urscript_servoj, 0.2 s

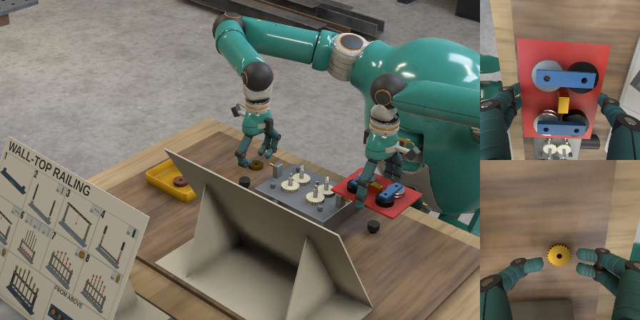R joints 111 80 -69 122 101 -89 -119, 438 -204 30, 0 1 -100, -99 -14 0, 44, tips 0 -31 129, 12 30 130, -12 30 130. L joints 146 77 -93 116 -62 89 76, 434 178 138, 0 1 -100, 99 15 1, 111, tips 0 65 146, 12 -63 147, -12 -63 147. Torso joints 359. Base. Camera 1591 1067 1082, -56 -65 -52, -76 65 1
servoj([1.9288, 1.3889, -1.2121, 2.1361, 1.7603, -1.5530, -2.0838]) # right
rq_move(166) # right
set_thumb([0.000, -0.031, 0.129]) # right
set_index([0.012, 0.030, 0.130]) # right
set_middle([-0.012, 0.030, 0.130]) # right
servoj([2.5410, 1.3437, -1.6211, 2.0242, -1.0870, 1.5612, 1.3261]) # left
rq_move(30) # left
set_thumb([0.000, 0.065, 0.146]) # left
set_index([0.012, -0.063, 0.147]) # left
set_middle([-0.012, -0.063, 0.147]) # left
set_torso([0.359])
set_base([0.000, 0.000, 0.0000])

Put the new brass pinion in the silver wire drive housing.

servoj([1.9283, 1.3895, -1.2121, 2.1361, 1.7608, -1.5524, -2.0829]) # right
rq_move(165) # right
servoj([2.5445, 1.3434, -1.6189, 2.0222, -1.0842, 1.5652, 1.3262]) # left
rq_move(60) # left
set_thumb([0.000, 0.042, 0.149]) # left
set_index([0.012, -0.042, 0.149]) # left
set_middle([-0.012, -0.045, 0.149]) # left
